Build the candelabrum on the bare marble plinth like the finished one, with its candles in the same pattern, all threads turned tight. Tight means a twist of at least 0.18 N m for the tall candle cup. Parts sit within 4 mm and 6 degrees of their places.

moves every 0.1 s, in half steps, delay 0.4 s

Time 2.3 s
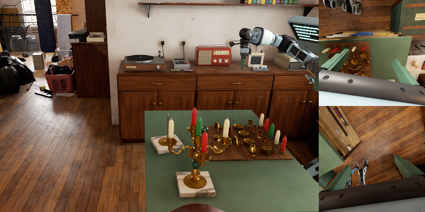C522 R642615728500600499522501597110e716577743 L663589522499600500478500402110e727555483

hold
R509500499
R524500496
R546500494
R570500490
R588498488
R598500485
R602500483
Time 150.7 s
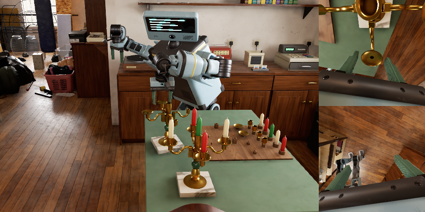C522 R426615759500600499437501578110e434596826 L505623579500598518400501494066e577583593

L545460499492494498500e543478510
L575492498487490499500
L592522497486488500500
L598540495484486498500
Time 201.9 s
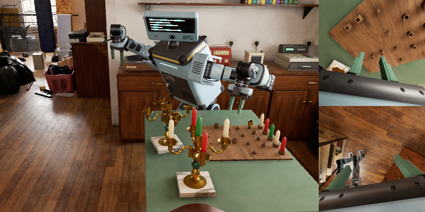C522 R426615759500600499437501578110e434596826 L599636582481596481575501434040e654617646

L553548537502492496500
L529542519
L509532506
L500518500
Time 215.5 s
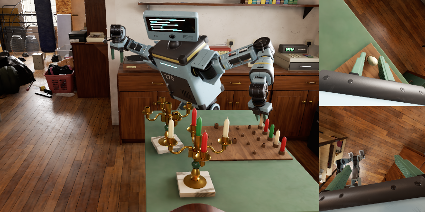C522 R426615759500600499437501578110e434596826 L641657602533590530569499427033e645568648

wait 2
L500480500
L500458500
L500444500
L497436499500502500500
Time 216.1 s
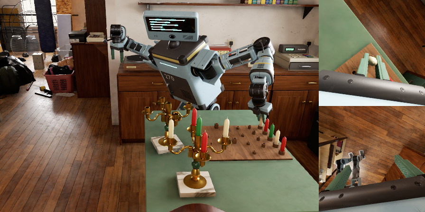C522 R426615759500600499437501578110e434596826 L641657602533590530569499427017e645568648

L487430494500506500500e495482518
L476426489502512499500e493484512
L455432482503524501500
L434440472501534502500
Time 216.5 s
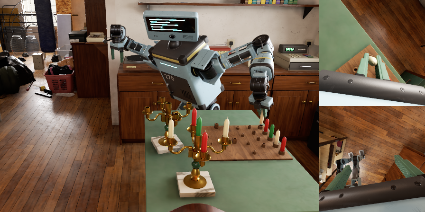C522 R426615759500600499437501578110e434596826 L641647602533590530568499427017e645565651

L415452465501542502500
L405462462500548500500
L401466462500550500500
L400466461501552502500
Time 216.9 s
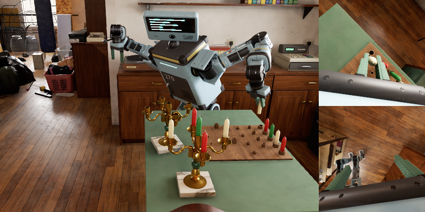C522 R426615759500600499437501578110e434596826 L633632599536590525558500418017e643562653

L401466460501550502500
L401466460501550502500e454484449
L399466459501550502500e446476451
L398464462501550502500e442472459
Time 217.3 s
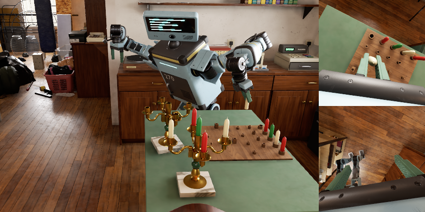C522 R426615759500600499437501578110e434596826 L613623591543590511525500403017e639560644

L397464460499550503500e436466465
L397464460499552503500e436472468
L397466460501552502500e437480467
L396466458500550500500
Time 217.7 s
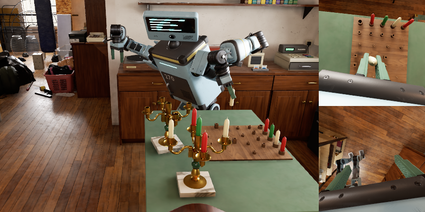C522 R426615759500600499437501578110e434596826 L591615582544590495487501401017e629558632

L395464457498550501500
L396462458499552503500e438492471
L395462461501552502500
L395464461500550500500
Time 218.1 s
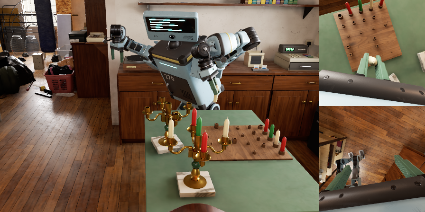C522 R426615759500600499437501578110e434596826 L568608574539590480450502413017e615552624

L393464461498550501500e434496479
L393462461498552501500e436506475
L393462461498552501500e433510475
L393462461498552501500e431514476
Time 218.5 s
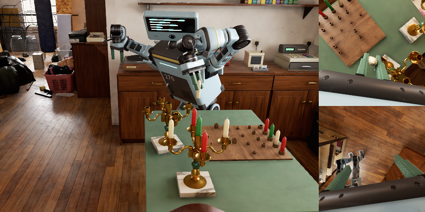C522 R426615759500600499437501578110e434596826 L546600565528590468421502438017e601550618

L391462462498552501500e427518476
L392464463500550500500e421524478
L393468465500550500500e416528481
L399478466498548501500e416528488
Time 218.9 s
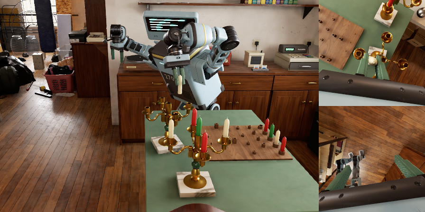C522 R426615759500600499437501578110e434596826 L522592557514590459404502472017e586550613

L417504473497540499500e435526492
L439528480497530499500
L462540487498518501500
L481542493498510501500
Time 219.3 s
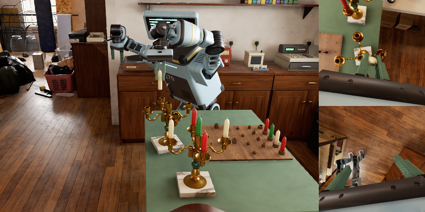C522 R426615759500600499437501578110e434596826 L500585550498591458400502510017e569555608

L492540498
L498536501
L500532500
L500530500
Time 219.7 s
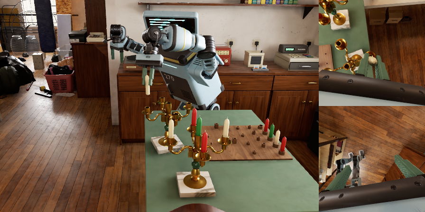C522 R426615759500600499437501578110e434596826 L488591546490590458404502529017e559560606

L500528500
L500524500
L500514500
hold
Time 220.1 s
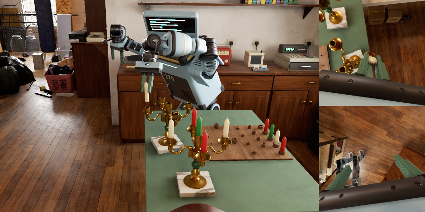C522 R426615759500600499437501578110e434596826 L487598546489590458405502530017e561563604

hold
L501504502
L501508502
L502510499
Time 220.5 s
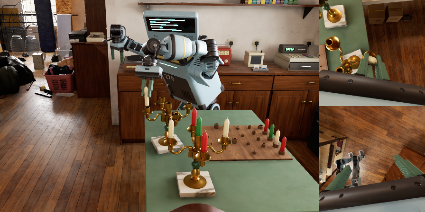C522 R426615759500600499437501578110e434596826 L487603546489590458404502529017e562564603

L502512499
L500512500
L500512500
L501516502
L503518501
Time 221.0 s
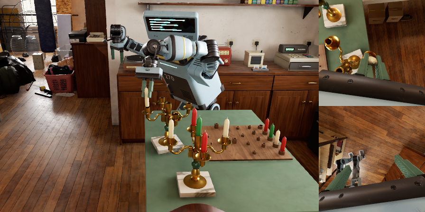C522 R426615759500600499437501578110e434596826 L488604546489590458404503529017e562565602

L503518501
L503514501
L501508502502500499500
hold
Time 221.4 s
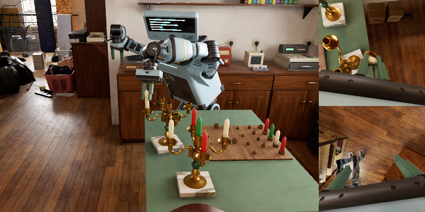C522 R426615759500600499437501578110e434596826 L488607546489590458404503529017e563566602

hold
hold
L502502499500500500515
hold
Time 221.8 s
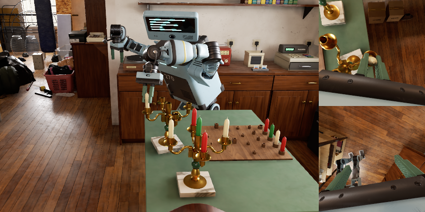C522 R426615759500600499437501578110e434596826 L488610546489590458404502529017e564566601

L500500500
hold
hold
hold
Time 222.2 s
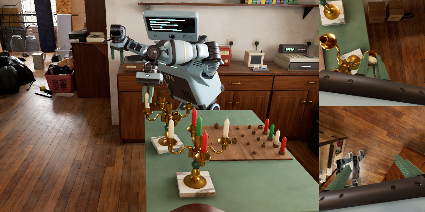C522 R426615759500600499437501578110e434596826 L488610546489590458404502529022e564567601

hold
hold
hold
L505490516
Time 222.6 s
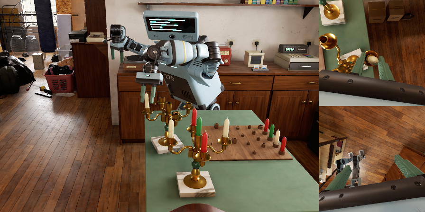C522 R426615759500600499437501578110e434596826 L488610546489590458404503529032e564567601

L511480536
L517470551499500503500
L525468560499498506500
L539472563501494509500
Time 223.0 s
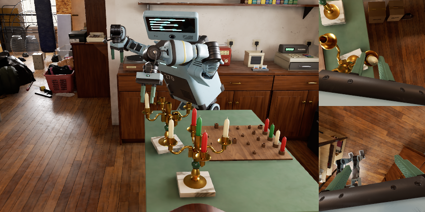C522 R426615759500600499437501578110e434596826 L488610546490590458404503529032e564567601

L557480561502490511500
L580496545503484512500
L596512530505478516500
L606524519508474516500
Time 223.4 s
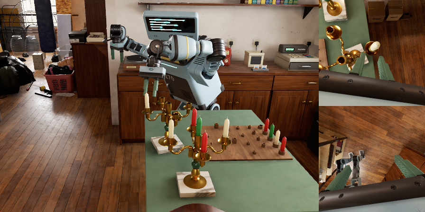C522 R426615759500600499437501578110e434596826 L492604556488590457404501529032e572563603

L610528514510474515500
L610530514510474515500
L607530513510474515500
L609530512512474514500
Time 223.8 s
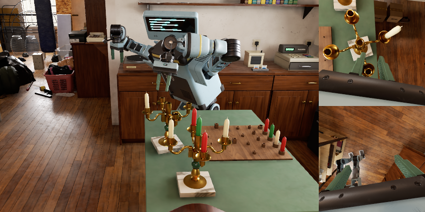C522 R426615759500600499437501578110e434596826 L508603567484589457402491518032e592565603

L609530512512474511500
L610530514511474509500
L606528512512474507500e527628518
L585524509509480503500e519588521
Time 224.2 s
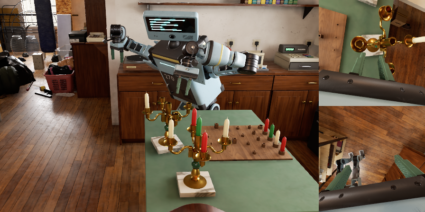C522 R426615759500600499437501578110e434596826 L531609570481589459403478498032e615583604

L562518507508486502500e523546523
L552514506507488500500e527518526
L552514506507488500500e531510530
L559516506507486500500e539508537
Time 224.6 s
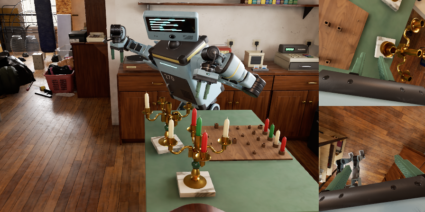C522 R426615759500600499437501578110e434596826 L555615573480591463407470478032e625613607

L569518507509484499500e543508543
L578518509509482499500e545506550
L591522512511480498500e550504561
L605526514513476494500e553500570
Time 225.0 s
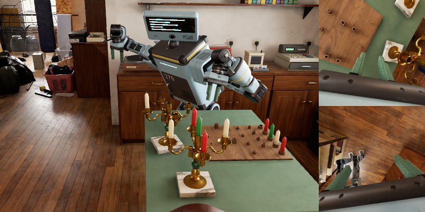C522 R426615759500600499437501578110e434596826 L567618574482592466410470468032e631620613

L613528514514474493500e551492574
L614528516516474492500e546488573
L614528516516472492500e539480570
L614530516518472491500e538462573
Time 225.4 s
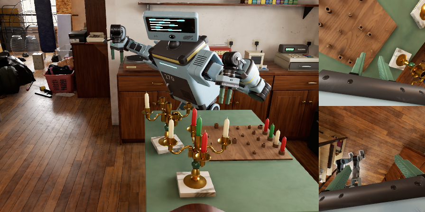C522 R426615759500600499437501578110e434596826 L584623576486595470415473454032e641622624

Re500500500 L612530517519472492500e534446573
L612526517519472497500e525454563
Re500500500 L604524515518474502500
L594526515517476503500
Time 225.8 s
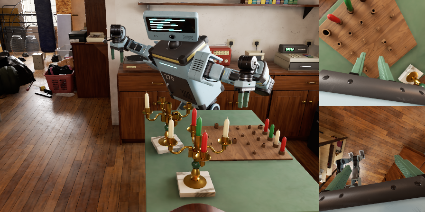C522 R426615759500600499437501578110e434596826 L609629580497598480425484435032e651619640

L564528510512484504500
L532532505506492501500
L508522502500496500500
hold
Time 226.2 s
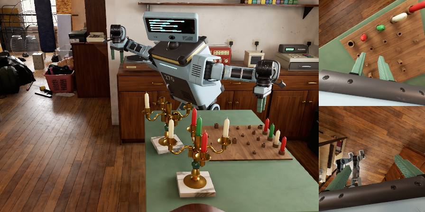C522 R426615759500600499437501578110e433596826 L632635583501600494440496420032e656610653

hold
L498514497500502500500
L498530497
L498542497
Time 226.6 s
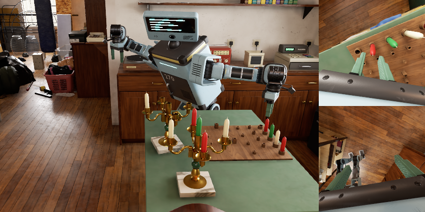C522 R426615759500600499437501578110e434596826 L641641585499600500447499415032e657611656

L499548498
L500550500
L499546503
L498534501
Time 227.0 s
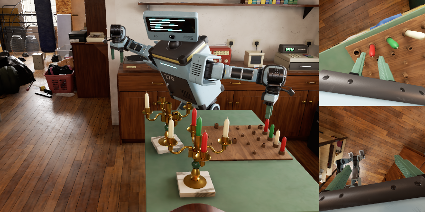C522 R426615759500600499437501578110e434596826 L641644585499600500446499416032e657612657

L500520500
L500508500
L500502500498500501500
hold
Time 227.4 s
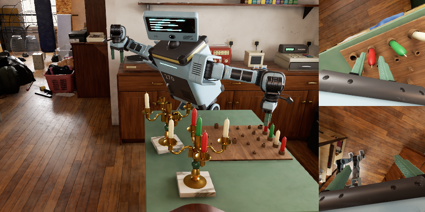C522 R426615759500600499437501578110e434596826 L641654584499600500447499415032e657616659

L500500500500500500480
hold
hold
hold
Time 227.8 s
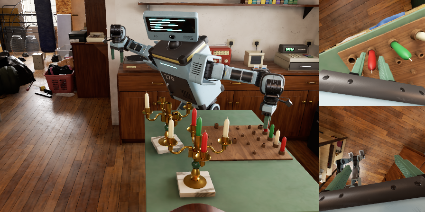C522 R426615759500600499437501578110e434596826 L641657584499600499447499416032e657617659

hold
hold
L500480500
L500460500
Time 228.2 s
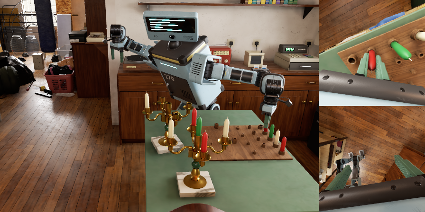C522 R426615759500600499437501578110e434596826 L641657584499600499447499416017e657617659

L494442499500502500500
L486434497499504498500
L462434496496506498500
L436440497494510499500
L411452496494514502500
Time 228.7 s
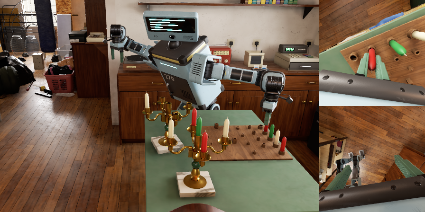C522 R426615759500600499437501578110e434596826 L641652584499600499446499416017e657615659

L396464495492518506500
L391468495491518508500
L391468495492518510500
L390468496495518511500
